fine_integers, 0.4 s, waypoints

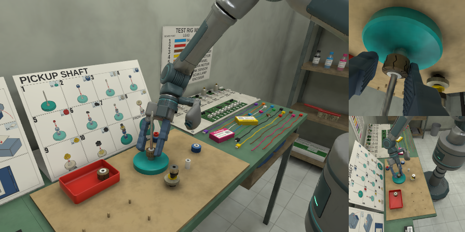R 606 133 858, -14 62 -77, -97 -22 0, 39. Base. Camera 283 630 1248, 43 -80 -41, -87 -50 6
60629,13315,85837,-20440,16300,7385,3909,0,0,0

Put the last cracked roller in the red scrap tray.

60664,13389,85902,-20403,16229,7367,2408,14,10,1
